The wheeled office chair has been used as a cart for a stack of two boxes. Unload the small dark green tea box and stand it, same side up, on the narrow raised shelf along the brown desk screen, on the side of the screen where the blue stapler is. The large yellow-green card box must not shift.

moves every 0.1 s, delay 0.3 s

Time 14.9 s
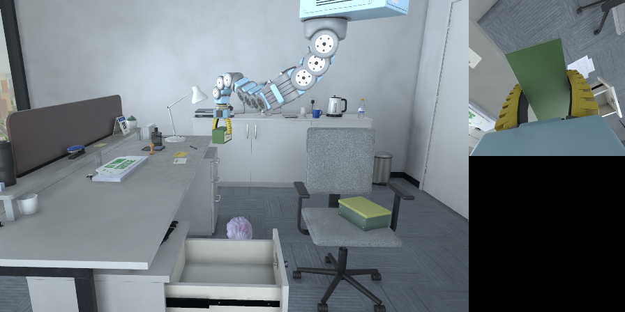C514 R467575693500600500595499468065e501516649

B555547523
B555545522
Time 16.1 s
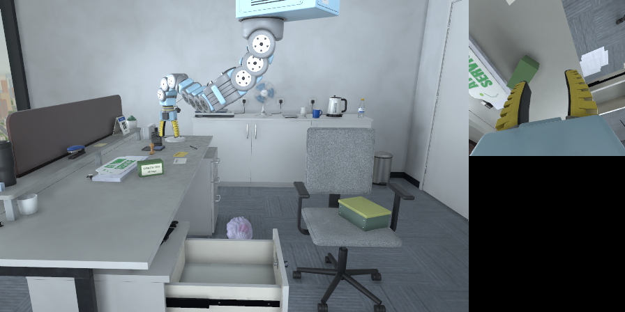C514 R400574680499600500598501479064e441516640

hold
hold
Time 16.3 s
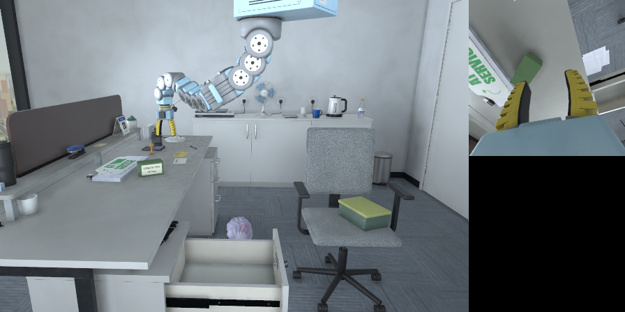C514 R401575680500600500598500479064e441516640

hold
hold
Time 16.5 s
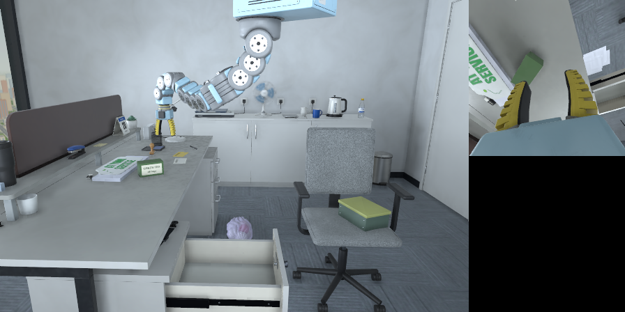C514 R401575680500600500598499479064e440516640

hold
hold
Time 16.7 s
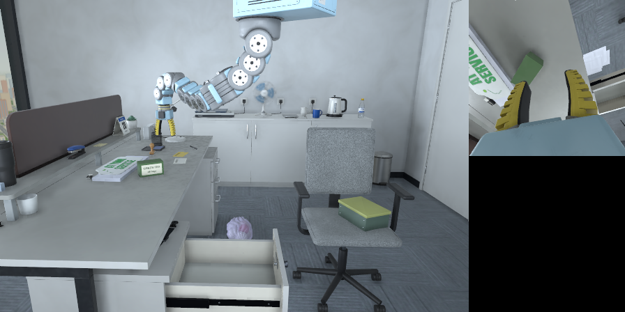C514 R401575680500600500598499479064e440516640

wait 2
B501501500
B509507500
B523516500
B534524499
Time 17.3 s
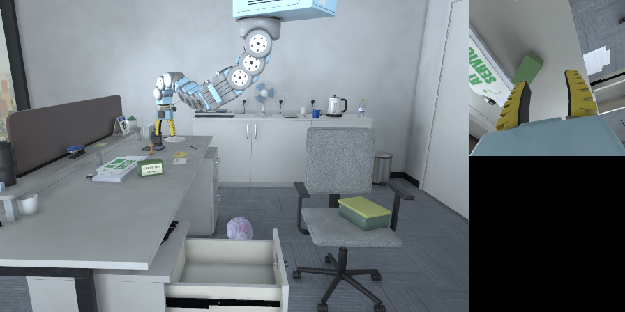C514 R401575680500600500598499479064e440516640

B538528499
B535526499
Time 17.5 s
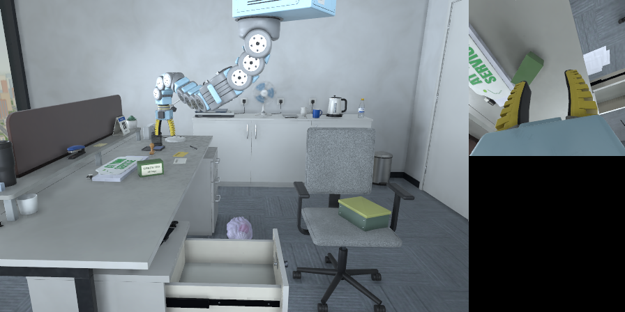C514 R396576680500600500598499479064e435516640

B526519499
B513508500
